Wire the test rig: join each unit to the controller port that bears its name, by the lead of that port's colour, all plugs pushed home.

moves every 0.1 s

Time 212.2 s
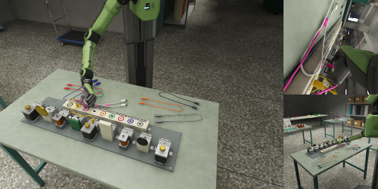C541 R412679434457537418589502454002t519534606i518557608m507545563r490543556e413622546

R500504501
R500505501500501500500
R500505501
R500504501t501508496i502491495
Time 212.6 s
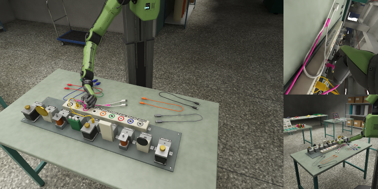C541 R413681434457537418589501454002t518534606i518557608m507545563r490543556e414623546

Rt501510495i502489494
Rt502511495i503488493
Rt502513494i503487492
R499503501t503516491i504483489
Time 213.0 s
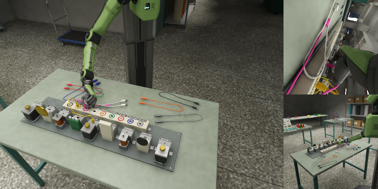C541 R413681434457537418589501454002t518534606i518557608m507545563r490543556e414623546

R498506501t503521487i505479485
R498509502t503522487
R498510502501501500500i505479485
R497512503t504522487
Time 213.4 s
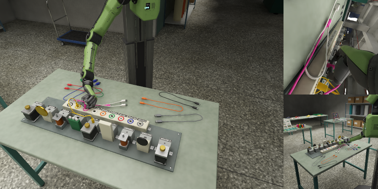C541 R413682434457537418589501454001t517535606i518557608m507545563r490543556e415624545

R497514503501501500500
R497513503501501500500
R497512503
R497511503
